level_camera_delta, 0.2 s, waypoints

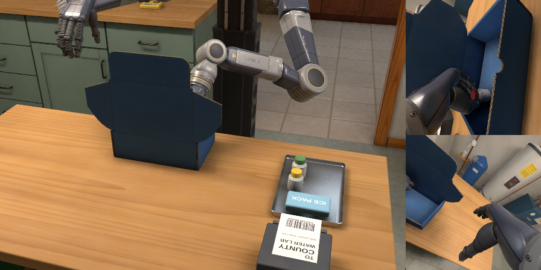R -314 394 1163, 0 100 0, -29 0 -96, 96, tips 15 -12 123, 21 106 124, 4 106 125, -13 107 122, -28 104 102. L -43 592 1001, 20 88 -43, 84 7 53, 18, tips 15 -30 124, 21 -62 125, 4 -63 125, -13 -57 122, -28 -59 109. Base. Camera 644, 0 50 87, 100 1 0

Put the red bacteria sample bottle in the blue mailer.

R500500500500500500500 L500501500500500500503t500503500i500498500m500498500r500498500l500497500 B500500500
